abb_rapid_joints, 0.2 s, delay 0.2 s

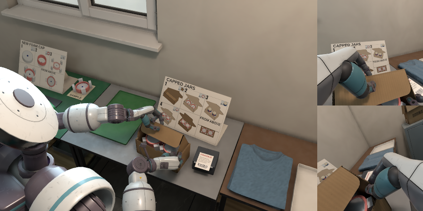R joints 19 15 -40 110 -49 -79 136, 655 -87 144, 85 18 -49, 25 -96 9, 0, tips 22 48 153, 25 65 155, 8 56 80. L joints 44 44 -48 115 22 -46 76, 691 66 229, 25 -56 -79, -97 -9 -24, 3, tips 25 -43 150, 24 -79 152, 8 -54 87. Torso joints 542. Base. Camera -129 -640 1376, 56 48 -68, 63 -77 -2
T_ROB_R: MoveAbsJ [19.5,15.1,-39.9,110.4,-49.3,-78.8,136.0], vmax, fine, tool0;
T_ROB_R: g_MoveTo 0.0;
T_ROB_R: Set_thumb [21.7,47.6,153.1];
T_ROB_R: Set_index [25.0,64.7,155.1];
T_ROB_R: Set_middle [8.4,56.1,79.6];
T_ROB_L: MoveAbsJ [44.3,44.2,-48.0,115.2,21.6,-46.5,75.7], vmax, fine, tool0;
T_ROB_L: g_MoveTo 3.3;
T_ROB_L: Set_thumb [24.8,-42.5,149.9];
T_ROB_L: Set_index [23.7,-78.5,151.9];
T_ROB_L: Set_middle [8.5,-53.9,86.6];
Set_torso [542.2];
Set_base [0.0,0.0,0.0];

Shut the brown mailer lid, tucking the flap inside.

T_ROB_R: MoveAbsJ [19.6,15.3,-39.8,110.7,-49.1,-78.7,135.6], vmax, fine, tool0;
T_ROB_R: Set_thumb [23.6,76.6,141.1];
T_ROB_R: Set_index [30.0,36.7,142.1];
T_ROB_R: Set_middle [8.4,56.1,78.6];
T_ROB_L: MoveAbsJ [42.1,43.8,-48.0,114.2,16.5,-42.9,76.8], vmax, fine, tool0;
T_ROB_L: g_MoveTo 3.2;
T_ROB_L: Set_thumb [22.2,-39.6,151.1];
T_ROB_L: Set_index [24.0,-76.4,152.3];
T_ROB_L: Set_middle [8.5,-53.8,80.0];
Set_base [0.0,0.1,0.0];
